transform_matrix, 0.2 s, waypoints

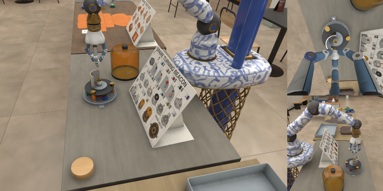R 622 13 216, 2 0 -100, -81 59 -2, 19, tips 0 -17 146, 14 8 146, -17 10 146. Base. Camera 633 984 722, -20 -77 -60, -97 22 4
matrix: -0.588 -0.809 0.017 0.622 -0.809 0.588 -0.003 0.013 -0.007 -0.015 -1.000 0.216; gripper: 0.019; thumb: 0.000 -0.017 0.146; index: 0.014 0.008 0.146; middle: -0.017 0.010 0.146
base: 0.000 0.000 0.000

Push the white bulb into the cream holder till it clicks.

matrix: -0.589 -0.808 0.027 0.623 -0.808 0.589 -0.005 0.012 -0.011 -0.025 -1.000 0.176; gripper: 0.004; thumb: 0.000 -0.008 0.142; index: 0.002 0.002 0.140; middle: -0.006 0.003 0.140
